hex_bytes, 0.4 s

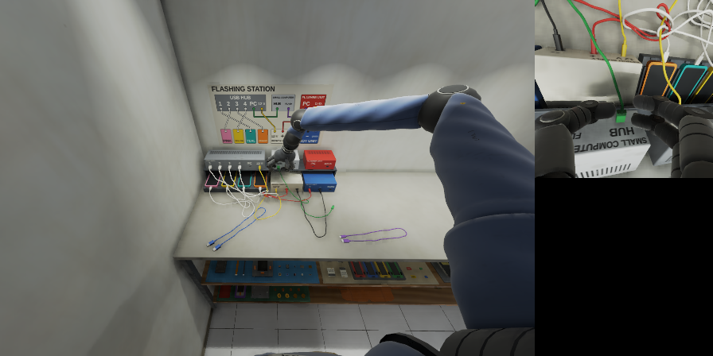R 60 625 812, -21 93 31, -98 -20 -7, 23, tips 0 -24 159, 15 22 160, -15 22 160. Base. Camera 755, 0 65 76, 100 0 0

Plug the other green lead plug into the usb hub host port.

89D858678800800800D8C800800800800800800800800800800800800
